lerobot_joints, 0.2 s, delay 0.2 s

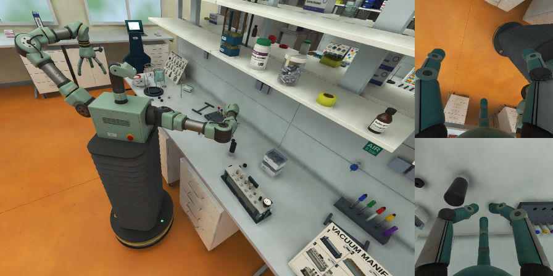R joints 75 113 -80 107 -118 89 138, 244 -652 1055, 18 -13 -98, 97 20 15, 22, tips 0 -20 147, 16 10 147, -17 9 147. L joints -1 140 26 105 -74 115 -99, 320 320 1366, 0 0 -100, 0 -100 0, 142, tips 0 82 147, 71 -41 147, -71 -41 147. Torso joints 447. Base. Camera -843 -486 1903, 77 0 -64, 9 -99 11
{"right_j1.pos": 75.5, "right_j2.pos": 113.4, "right_j3.pos": -79.6, "right_j4.pos": 107.4, "right_j5.pos": -118.0, "right_j6.pos": 88.6, "right_j7.pos": 138.2, "right_grip.pos": 16, "right_thumb_x.pos": 0.0, "right_thumb_y.pos": -19.6, "right_thumb_z.pos": 147.0, "right_index_x.pos": 16.4, "right_index_y.pos": 9.8, "right_index_z.pos": 147.1, "right_middle_x.pos": -16.5, "right_middle_y.pos": 9.3, "right_middle_z.pos": 146.8, "left_j1.pos": -0.5, "left_j2.pos": 139.8, "left_j3.pos": 26.1, "left_j4.pos": 105.0, "left_j5.pos": -73.8, "left_j6.pos": 115.0, "left_j7.pos": -98.5, "left_grip.pos": 100, "left_thumb_x.pos": 0.0, "left_thumb_y.pos": 82.0, "left_thumb_z.pos": 146.6, "left_index_x.pos": 71.1, "left_index_y.pos": -41.0, "left_index_z.pos": 146.5, "left_middle_x.pos": -71.1, "left_middle_y.pos": -41.0, "left_middle_z.pos": 146.5, "t1.pos": 446.8, "forward.pos": 0.0, "left.pos": 0.0, "turn_left.pos": 0.0}

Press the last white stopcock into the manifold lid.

{"right_j1.pos": 75.4, "right_j2.pos": 95.8, "right_j3.pos": -76.2, "right_j4.pos": 102.9, "right_j5.pos": -125.9, "right_j6.pos": 91.3, "right_j7.pos": 150.3, "right_grip.pos": 17, "right_thumb_x.pos": 0.0, "right_thumb_y.pos": -19.8, "right_thumb_z.pos": 147.0, "right_index_x.pos": 17.4, "right_index_y.pos": 9.8, "right_index_z.pos": 147.1, "right_middle_x.pos": -17.5, "right_middle_y.pos": 10.3, "right_middle_z.pos": 146.8, "left_j1.pos": -0.4, "left_j2.pos": 139.8, "left_j3.pos": 26.0, "left_j4.pos": 105.2, "left_j5.pos": -73.8, "left_j6.pos": 115.0, "left_j7.pos": -98.5, "left_grip.pos": 100, "left_thumb_x.pos": 0.0, "left_thumb_y.pos": 82.0, "left_thumb_z.pos": 146.6, "left_index_x.pos": 71.1, "left_index_y.pos": -41.0, "left_index_z.pos": 146.5, "left_middle_x.pos": -71.1, "left_middle_y.pos": -41.0, "left_middle_z.pos": 146.5, "t1.pos": 447.2, "forward.pos": 0.0, "left.pos": 0.0, "turn_left.pos": 0.0}
